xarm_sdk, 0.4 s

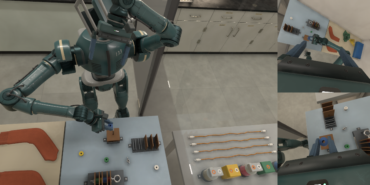R 415 -59 205, 15 63 -76, 98 -20 3, 26. L 342 -48 654, 43 -35 -83, -13 -93 33, 110. Base. Camera 805 -149 1153, -49 27 -83, 32 94 12
right.set_servo_cartesian([415.3, -58.6, 205.1, 178.0, -40.2, 79.8])
right.set_gripper_position(198)
left.set_servo_cartesian([342.1, -48.1, 653.7, 158.3, -26.4, 2.1])
left.set_gripper_position(850)
base.move(0.0, 0.0, 0.0)

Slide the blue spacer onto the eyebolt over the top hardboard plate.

right.set_servo_cartesian([417.7, -76.2, 197.4, 178.1, -40.1, 79.7])
right.set_gripper_position(1)
left.set_servo_cartesian([342.3, -48.1, 653.8, 158.3, -26.4, 2.1])
base.move(-0.1, -0.1, 0.0)
